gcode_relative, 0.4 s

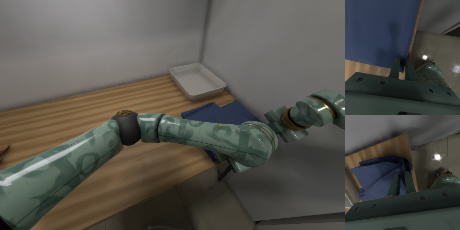R 525 -327 844, 32 2 -95, -83 -47 -29, 14. L 414 -149 841, 35 -9 -93, -84 -48 -27, 15. Base. Head 7 47. Camera 194 9 1259, 67 8 -74, 12 -99 0

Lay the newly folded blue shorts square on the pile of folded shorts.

T1 G91 G1 X-2.9 Y-1.9 Z3.2 A0.2 B0.0 C0.0 S46.3
T2 G91 G1 X-3.0 Y-1.2 Z3.0 A0.0 B-0.2 C0.0 S47.3
